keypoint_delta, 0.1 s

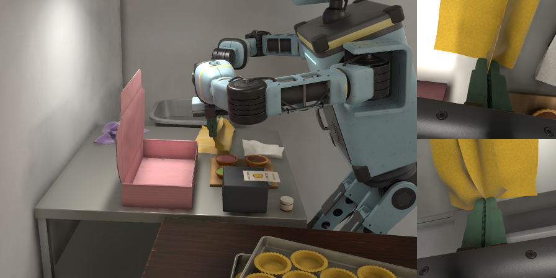R 61 521 1659, -1 100 -8, -100 -1 3, 1. L 30 508 1428, 11 98 18, 99 -11 -5, 2. Base. Camera 580, 1 35 94, 100 -3 0

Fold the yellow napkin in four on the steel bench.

R491508501495500502504500502 L481511501514497499505499500
